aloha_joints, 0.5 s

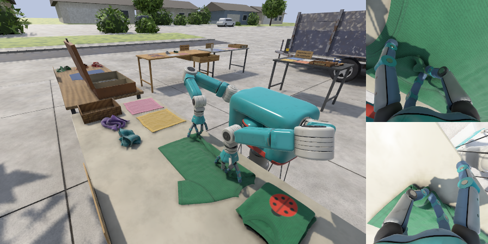R joints 107 75 -96 136 -81 71 162, 340 -234 38, 1 1 -100, -13 99 1, 0, tips 0 -3 122, 76 0 122, 0 10 123, -76 0 122. L joints 112 48 -99 117 -76 67 93, 387 110 23, -1 1 -100, 99 13 -1, 0, tips 0 4 122, 76 0 122, 0 -8 123, -75 0 122. Torso joints 297. Base. Camera 861 562 640, -40 -78 -49, -89 46 -1
[1.948, 0.835, -1.721, 2.039, -1.329, 1.167, 1.627, 0.00, 0.000, 0.004, 0.122, 0.076, 0.000, 0.122, 0.000, -0.008, 0.123, -0.075, 0.000, 0.122, 1.860, 1.315, -1.678, 2.380, -1.409, 1.235, 2.824, 0.00, 0.000, -0.003, 0.122, 0.076, 0.000, 0.122, 0.000, 0.010, 0.123, -0.076, 0.000, 0.122, 0.297, 0.000, 0.000, 0.000]

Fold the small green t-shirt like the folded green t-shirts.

[1.948, 0.835, -1.722, 2.039, -1.330, 1.167, 1.627, 0.00, 0.000, -0.028, 0.091, 0.076, 0.000, 0.122, 0.000, 0.033, 0.075, -0.076, 0.000, 0.121, 1.856, 1.304, -1.675, 2.348, -1.400, 1.241, 2.803, 0.00, 0.000, 0.028, 0.092, 0.076, 0.000, 0.122, 0.000, -0.033, 0.076, -0.076, 0.000, 0.122, 0.297, 0.000, 0.000, 0.000]
